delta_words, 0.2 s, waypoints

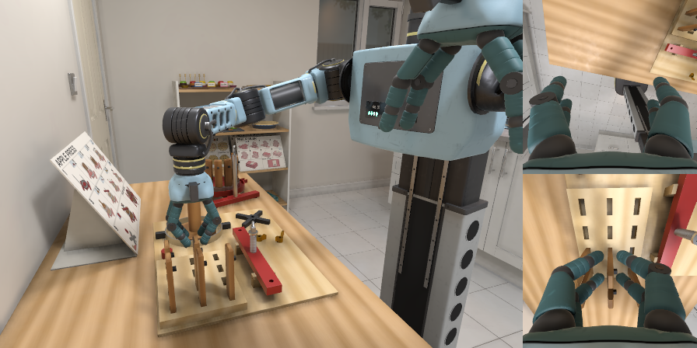R -135 301 584, 0 100 0, 95 0 32, 16, tips 19 -16 131, 19 17 131, -19 17 131, -19 -16 131. L 195 45 324, 0 100 0, -51 0 86, 112, tips 19 66 131, 19 -66 131, -19 -66 131, -19 66 131. Base. Camera 1212, 0 28 96, 100 0 0

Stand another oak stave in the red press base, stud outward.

R down 2 tipaway 0 close 8t500505500i500495500m500495500r500505500 L right 0 B500500500
